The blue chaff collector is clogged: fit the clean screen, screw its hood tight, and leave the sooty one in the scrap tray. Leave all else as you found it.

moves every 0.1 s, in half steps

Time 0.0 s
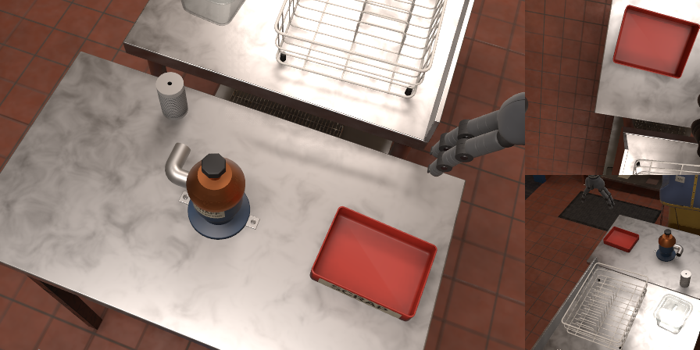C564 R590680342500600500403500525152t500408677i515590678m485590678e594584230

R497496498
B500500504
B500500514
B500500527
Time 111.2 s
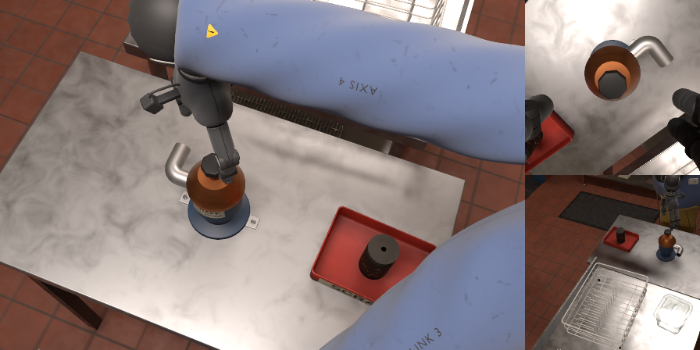C564 R485694362500600500459500591111t500432677i515566679m485566678e575590299

R498496496
hold
hold
hold
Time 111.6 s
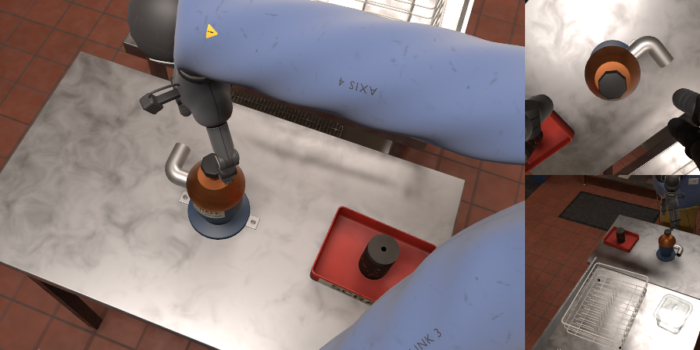C564 R485694362500600500459500591111t500432677i515566679m485566678e575590299

hold
hold
hold
hold
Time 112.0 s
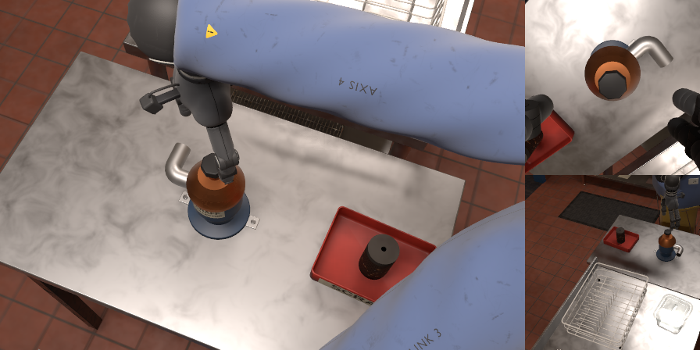C564 R485694362500600500459500591111t500432677i515566679m485566678e575590299

done
